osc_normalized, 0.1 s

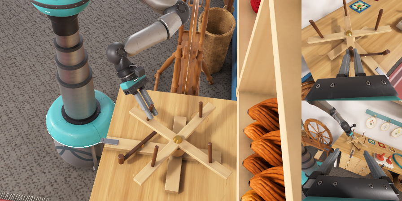R 416 -67 1146, -15 91 -39, 96 23 17, 80. L 372 401 909, 42 57 -71, 81 -58 1, 11. Camera 1161 493 1905, -64 -8 -76, -15 99 2

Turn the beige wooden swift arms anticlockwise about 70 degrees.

[0.000, 0.000, 0.000, 0.000, 0.000, 0.000, -1.00, 0.071, -0.029, 0.000, -0.013, -0.024, 0.024, 0.78]
